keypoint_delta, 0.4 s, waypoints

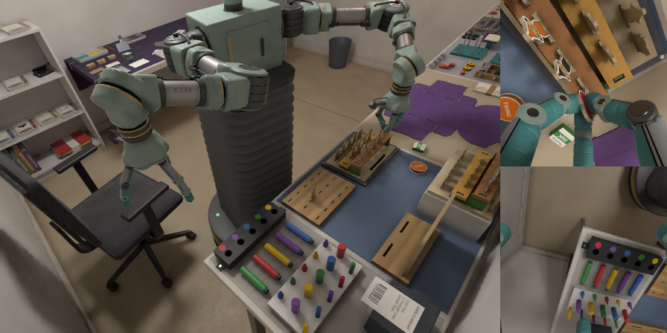R -249 473 457, 0 100 0, 85 0 53, 142, tips 0 -82 147, 71 41 147, -71 41 147. L 448 669 874, -4 100 4, -69 -5 72, 0, tips 0 10 146, 5 -4 146, -6 -4 146. Base. Camera 781, -6 68 73, 100 9 0

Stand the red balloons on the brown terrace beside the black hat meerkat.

R501500500i500500500 L500501500495499506506500494t500505499i504498500m496498500 B500500500
